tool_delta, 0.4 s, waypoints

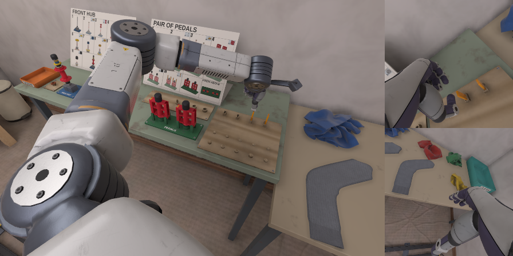R 574 280 -151, 0 100 0, 74 0 68, 96, tips 15 -12 123, 21 106 124, 4 106 125, -13 107 122, -28 104 102. L 236 449 556, 3 100 4, -39 5 -92, 13, tips 18 -27 106, 17 -66 107, 6 -43 74, -10 -40 66, -21 -40 59. Base. Head 47 46. Camera 534, 0 72 70, 100 0 0

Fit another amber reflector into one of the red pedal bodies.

R500500500t500500500 L499501542501500501499t500500500i500500500m500500500r500500500l500500500 B500500500
